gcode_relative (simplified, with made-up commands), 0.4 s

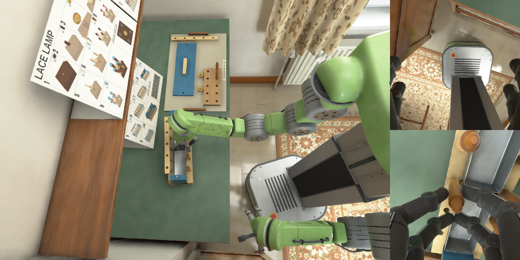R 547 -329 91, 3 0 -100, 100 3 3, 15, tips 18 -15 147, 18 16 147, -18 6 147, -18 -9 147. L 373 119 177, 0 0 -100, 0 -100 0, 126, tips 18 74 147, 18 -74 147, -18 -74 147, -18 74 147. Base. Camera 513 39 1213, -2 -34 -94, -96 27 -8

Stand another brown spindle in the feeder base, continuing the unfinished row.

T1 G91 G1 X0.0 Y0.0 Z0.0 A0.0 B0.0 C0.0 S25.4
T1 M100 (thumb) 0.0 -6.1 0.2
T1 M100 (index) 0.0 6.0 0.4
T1 M100 (middle) 0.0 13.7 0.2
T1 M100 (ring) 0.0 -9.9 0.2
